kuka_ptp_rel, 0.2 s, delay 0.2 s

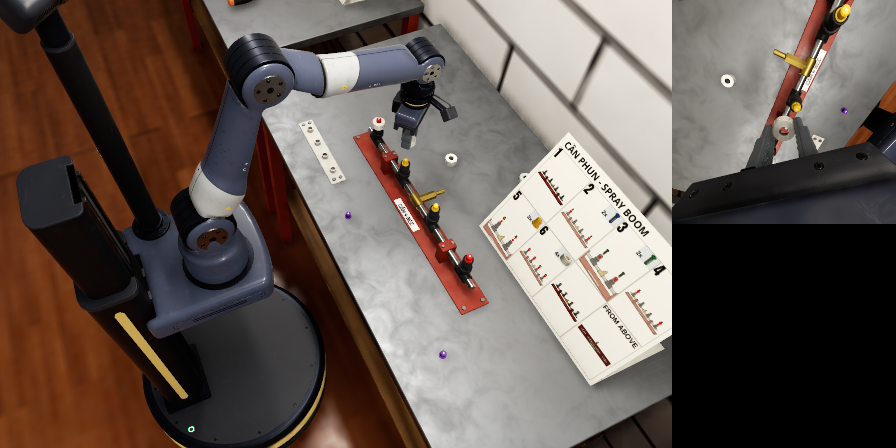R joints -2 31 70 1 78 -129, 548 20 173, 1 1 -100, -76 -65 -1, 29. Torso joints 473. Base. Camera 57 -695 1130, 22 50 -84, 92 -40 0

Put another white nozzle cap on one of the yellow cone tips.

PTP_REL {A1 0.22, A2 -0.23, A3 0.49, A4 0.07, A5 -0.30, A6 -0.91}
GRIP(16.7)
